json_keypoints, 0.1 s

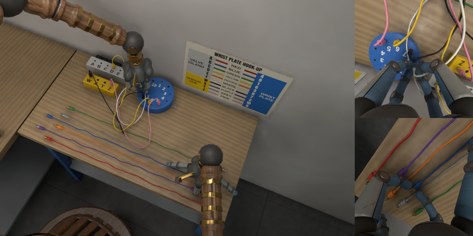R 584 -300 7, 0 0 -100, 97 23 0, 20, tips 0 -20 162, 146 0 157, 0 20 163, -145 0 159. L 753 146 89, 2 -5 -100, -98 21 -3, 8, tips 0 15 178, 13 -1 180, 0 -12 179, -14 0 179. Base. Camera 214 -379 1243, 39 23 -89, 59 -81 5
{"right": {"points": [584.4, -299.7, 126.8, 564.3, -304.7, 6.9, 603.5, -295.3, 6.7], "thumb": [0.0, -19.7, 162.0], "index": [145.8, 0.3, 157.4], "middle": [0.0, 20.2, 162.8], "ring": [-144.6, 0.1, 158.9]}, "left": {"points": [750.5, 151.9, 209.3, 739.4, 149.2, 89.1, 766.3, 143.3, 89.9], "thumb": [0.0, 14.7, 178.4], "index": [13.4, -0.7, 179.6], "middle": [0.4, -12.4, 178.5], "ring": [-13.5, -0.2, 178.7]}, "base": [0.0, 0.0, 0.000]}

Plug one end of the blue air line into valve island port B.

{"right": {"points": [584.0, -299.1, 119.2, 563.8, -304.3, -0.7, 604.1, -294.6, -0.8], "thumb": [0.0, -21.0, 162.5], "middle": [0.0, 20.5, 162.9], "ring": [-146.1, 0.0, 157.9]}, "left": {"points": [749.7, 153.1, 204.7, 742.6, 149.6, 84.6, 762.1, 145.3, 85.2], "thumb": [0.0, 0.0, 169.6], "index": [-10.5, -0.5, 163.8], "middle": [0.4, 9.5, 164.6], "ring": [9.2, -0.1, 163.9]}, "base": [-0.1, 0.0, 0.000]}
